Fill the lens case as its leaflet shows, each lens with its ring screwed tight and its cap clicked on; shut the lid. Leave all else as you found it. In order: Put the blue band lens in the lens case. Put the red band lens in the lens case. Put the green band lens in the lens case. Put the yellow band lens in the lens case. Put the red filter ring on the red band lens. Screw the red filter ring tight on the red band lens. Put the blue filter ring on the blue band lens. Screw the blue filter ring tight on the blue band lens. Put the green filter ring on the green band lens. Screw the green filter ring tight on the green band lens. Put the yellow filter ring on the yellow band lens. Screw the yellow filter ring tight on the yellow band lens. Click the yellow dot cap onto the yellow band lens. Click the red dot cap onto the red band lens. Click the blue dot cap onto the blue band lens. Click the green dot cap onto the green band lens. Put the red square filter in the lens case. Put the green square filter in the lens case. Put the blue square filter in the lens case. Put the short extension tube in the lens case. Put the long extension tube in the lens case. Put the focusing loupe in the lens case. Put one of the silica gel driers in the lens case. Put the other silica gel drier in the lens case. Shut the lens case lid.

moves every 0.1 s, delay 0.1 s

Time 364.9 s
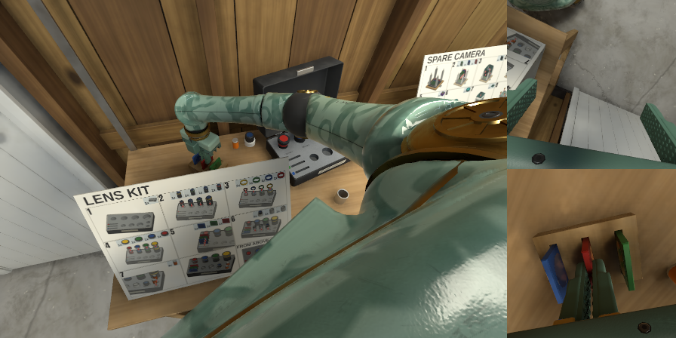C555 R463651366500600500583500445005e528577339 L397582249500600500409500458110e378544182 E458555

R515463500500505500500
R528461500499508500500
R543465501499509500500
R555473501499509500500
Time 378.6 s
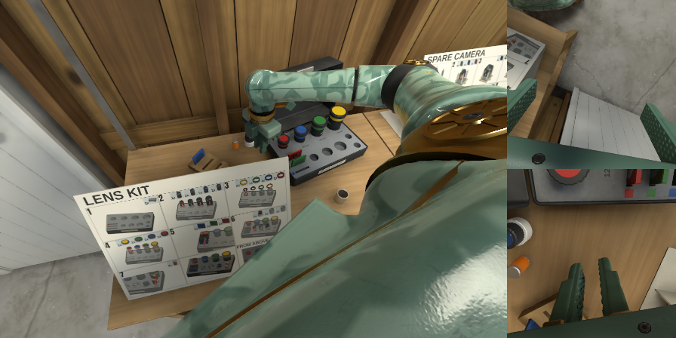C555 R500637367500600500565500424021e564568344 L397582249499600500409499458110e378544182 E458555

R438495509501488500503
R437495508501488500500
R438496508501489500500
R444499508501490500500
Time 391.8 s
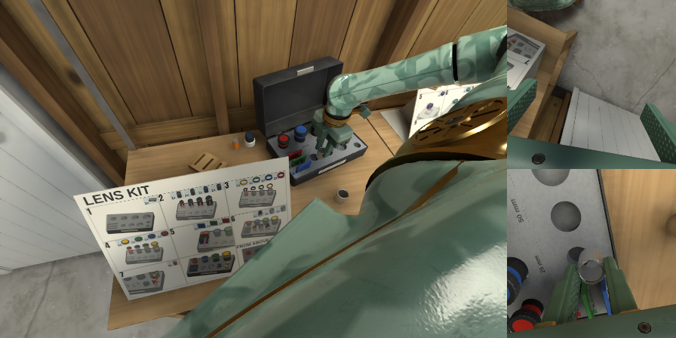C555 R552640368500600499543499410026e598544332 L397582249500600500409500458110e378544182 E458555

R499509501
R501503499
R501500499
hold
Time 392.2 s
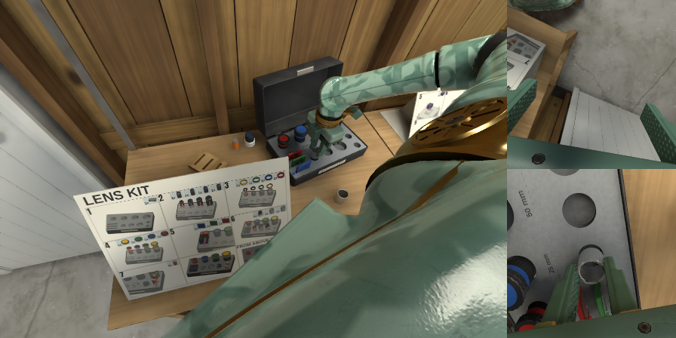C555 R552643369500600500543500410026e598545332 L397582249500600500409500458110e378544182 E458555

hold
R500502500
R499504500
R499506500
R500506500
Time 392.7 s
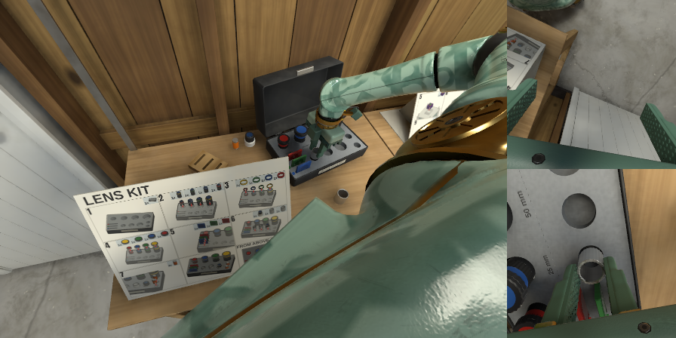C555 R552644369500600500543500410026e597546332 L397582249500600500409500458110e378544182 E458555

R500506499
R500505499
R500505500
R501505500
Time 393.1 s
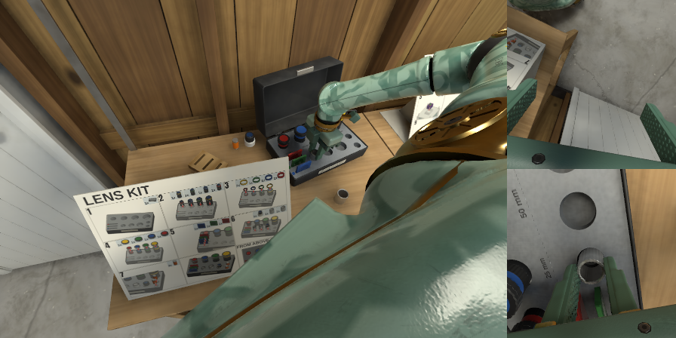C555 R551647369500600500543500410026e596548333 L397582249500600500409500458110e378544182 E458555

R501506500
R500506500
R500505500
R500505499
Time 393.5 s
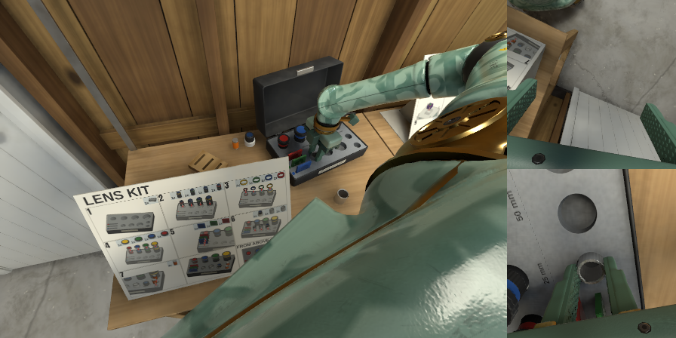C555 R552649369500600500543500410026e596549333 L397582249500600500409500458110e378544182 E458555

R500500500
hold
hold
hold
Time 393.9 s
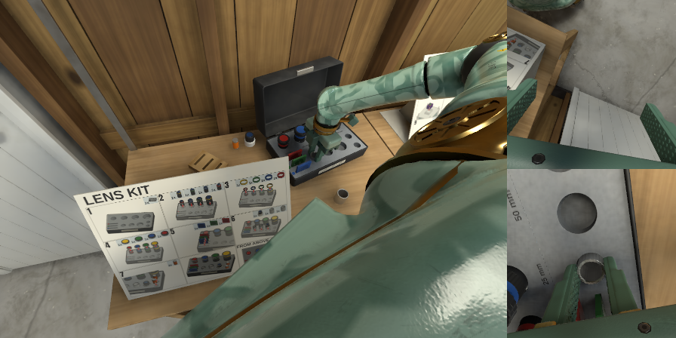C555 R552650369500600500543500410026e596549333 L397582249500600500409500458110e378544182 E458555

hold
hold
R500500499500500500515
R500500499500500500512
hold
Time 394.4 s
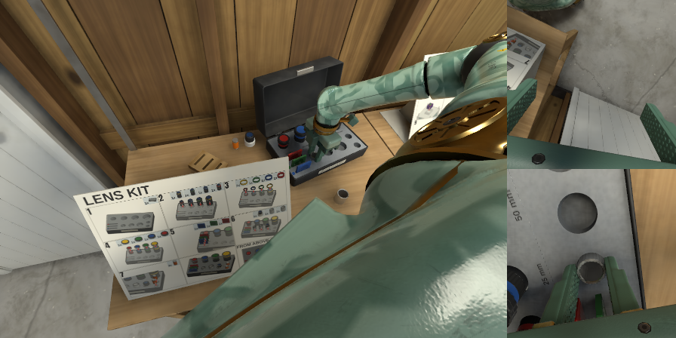C555 R552650369500600500543500410038e596549333 L397582249500600500409500458110e378544182 E458555

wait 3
R500498500
R502490498500502500500
R503480494500506500504
R509480483500517500500
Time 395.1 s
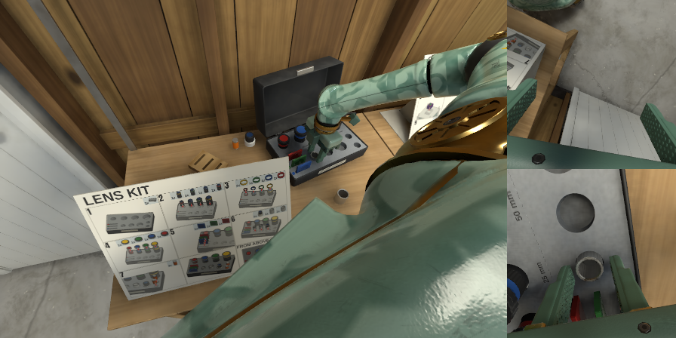C555 R552646368500600500540500408038e597546332 L397582249500600500409500458110e378544182 E458555

R515487471500529500508
R521493462499539500500
R523494457499544500512
R524493454499547500500
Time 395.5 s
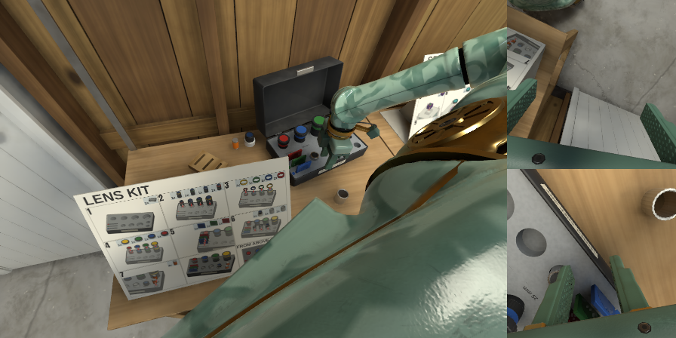C555 R560642353500600500490500401050e603535327 L397582249500600500409500458110e378544182 E458555

R524492453500548500503
R522495457500545500500
R519498462499540500500
R513506474499527500500
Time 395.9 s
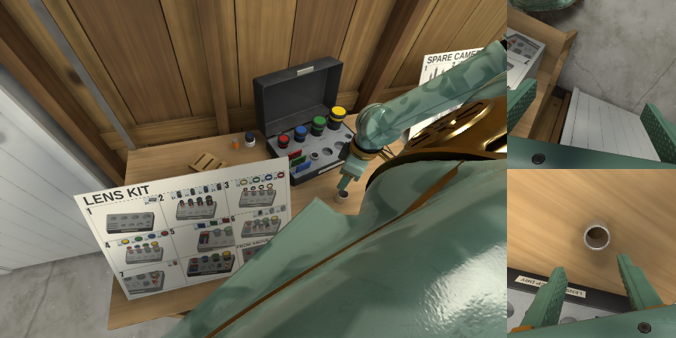C555 R569640336500600501433501426053e606524322 L397582249500600500409500458110e378544182 E458555

R506512488499513500500
R502512496
hold
R500500499500500500500
